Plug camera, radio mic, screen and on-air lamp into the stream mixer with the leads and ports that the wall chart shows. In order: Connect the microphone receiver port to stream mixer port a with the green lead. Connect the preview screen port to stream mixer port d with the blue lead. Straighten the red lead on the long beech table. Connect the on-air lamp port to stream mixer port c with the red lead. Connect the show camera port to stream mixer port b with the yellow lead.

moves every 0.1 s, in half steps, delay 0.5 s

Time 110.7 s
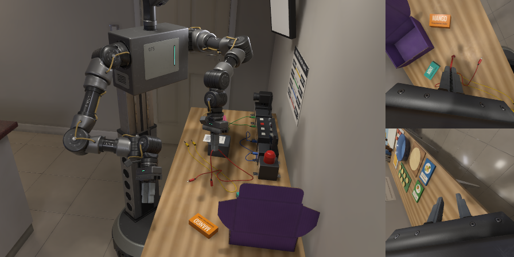C528 R460701478501575434435551557030e388664526 L524679534500596472438523575003e554589603

L546536539506498500500
L558532549507498498500
L558536552508500499500
L554538548508500499500
L552544547510498501500e532520521
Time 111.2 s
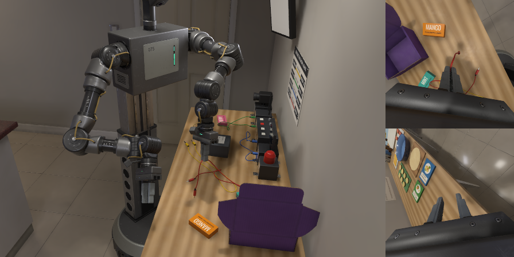C528 R460701478501575434435551557030e388664526 L515689528499596472439521576003e544596597

L549552544510498501500e524522518
L549558541510498501500
L545562540510500501500
L545564540510500501500
L540568536510500501500
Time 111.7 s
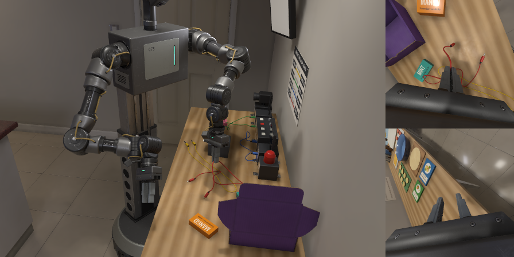C528 R461701478501575434435551557030e388665526 L528696538500597477438517576003e554601602

L537570534510500501500
L529564527509500502500
L522556521506500502500
L517552514506500502500
L514550514507500501500
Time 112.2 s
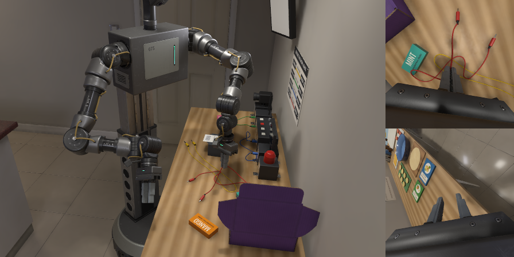C528 R460701478501575434435551557030e388664526 L539710548499599486437510577003e559608606

L512546513507500501500
L511542512504500501527
L508526506
hold
L500500500
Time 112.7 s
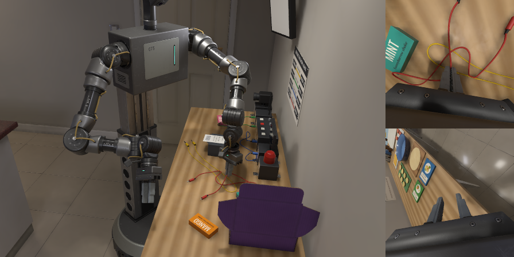C528 R460701478501575434435551557030e388664526 L547727555497600494437503578003e557619608

L500496500
L500476500
L497454500e520458498
L477432499497502503500
L452426498496508507500
